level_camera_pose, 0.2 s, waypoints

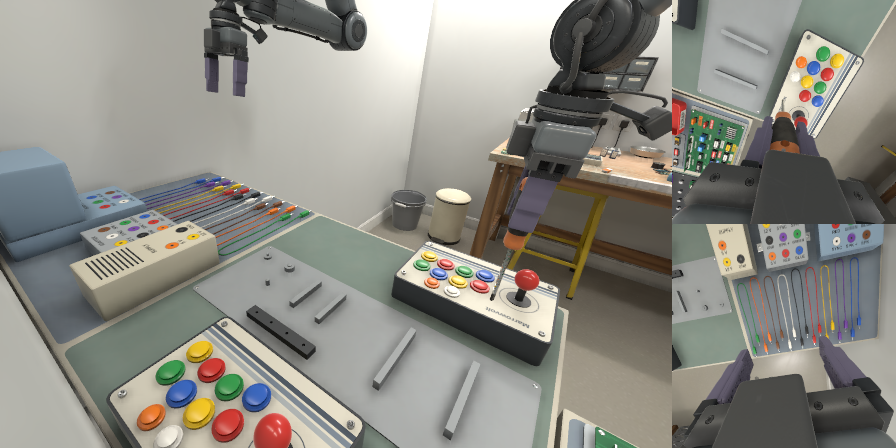R -262 75 798, -10 99 -13, -80 0 60, 94. L 258 175 368, -3 100 4, 42 -2 91, 32. Base. Camera 400, 2 48 88, 100 -4 0
R434519450490599487420500560094 L564544342497600504542498591032 B500500500

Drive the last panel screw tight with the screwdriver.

L555544349495600502498498600023
